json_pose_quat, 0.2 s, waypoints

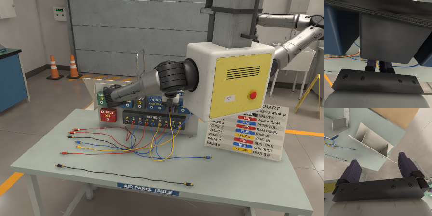R 326 -402 525, 0 0 -100, 0 -100 0, 94. L 390 48 198, 8 -6 -99, -57 -82 0, 13. Base. Camera -764 652 828, 82 -39 -43, -42 -91 3
{"right": {"position": [0.326, -0.402, 0.525], "rotation": [0.000, -1.000, 0.001, 0.000], "gripper": 0.094}, "left": {"position": [0.390, 0.048, 0.198], "rotation": [0.015, 0.953, -0.300, 0.049], "gripper": 0.013}, "base": [0.000, 0.000, 0.000]}

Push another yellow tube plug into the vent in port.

{"left": {"position": [0.395, 0.043, 0.200], "rotation": [0.016, 0.952, -0.301, 0.052], "gripper": 0.000}}
